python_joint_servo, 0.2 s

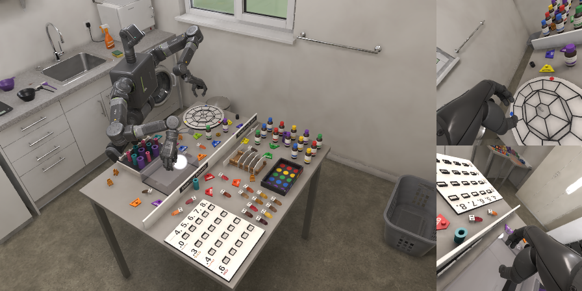R joints 57 67 -47 93 -138 114 -77, 430 -541 128, 0 1 -100, -8 -100 -1, 45, tips 15 17 124, 23 76 125, 7 77 125, -10 41 65, -22 40 59. L joints 116 26 -112 130 73 -93 134, 374 110 156, 1 0 -100, -85 -53 -1, 28, tips 15 -25 124, 24 -68 125, 7 -68 125, -10 -40 66, -22 -39 59. Torso joints 337. Base. Camera 1061 -1720 1313, -24 74 -63, 96 26 -6
right.servo_j([0.991, 1.174, -0.829, 1.627, -2.412, 1.982, -1.339])
right.gripper.move(0.045)
right.move_thumb(0.015, 0.017, 0.124)
right.move_index(0.023, 0.076, 0.125)
right.move_middle(0.007, 0.077, 0.125)
right.move_ring(-0.010, 0.041, 0.065)
right.move_little(-0.022, 0.040, 0.059)
left.servo_j([2.018, 0.459, -1.952, 2.266, 1.276, -1.630, 2.334])
left.gripper.move(0.028)
left.move_thumb(0.015, -0.025, 0.124)
left.move_index(0.024, -0.068, 0.125)
left.move_middle(0.007, -0.068, 0.125)
left.move_ring(-0.010, -0.040, 0.066)
left.move_little(-0.022, -0.039, 0.059)
torso.move(0.337)
base.move(0.000, 0.000, 0.000)

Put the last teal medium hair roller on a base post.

right.servo_j([1.178, 1.032, -1.035, 1.340, -2.449, 1.883, -1.353])
right.move_middle(0.007, 0.078, 0.125)
right.move_ring(-0.010, 0.041, 0.066)
right.move_little(-0.021, 0.039, 0.059)
left.gripper.move(0.027)
left.move_thumb(0.015, -0.026, 0.124)
left.move_little(-0.021, -0.039, 0.059)
